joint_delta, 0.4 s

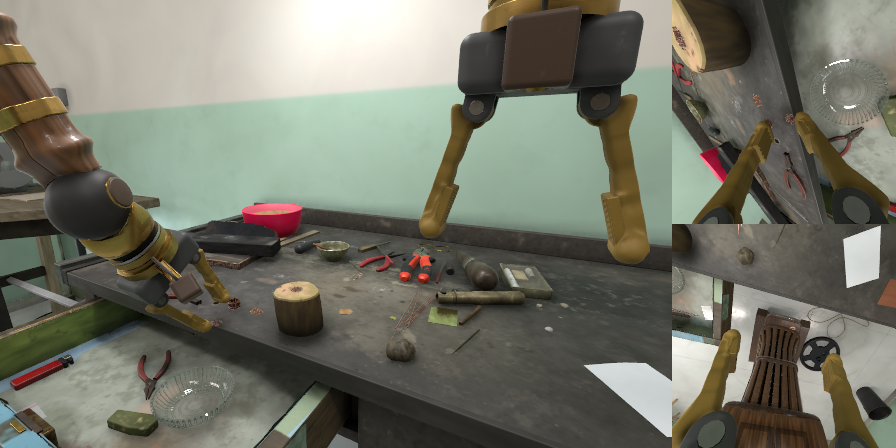R joints 110 5 80 87 110 83 -100, 427 49 199, 0 0 -100, 0 -100 0, 100. L joints 135 43 -9 116 -11 20 -124, 466 422 30, 59 -1 -81, -81 1 -59, 29. Torso joints 285. Camera 168 45 259, 84 48 -24, 49 -87 -1

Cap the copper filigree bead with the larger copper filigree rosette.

R500500500500500499500500 L430581557492446589471483
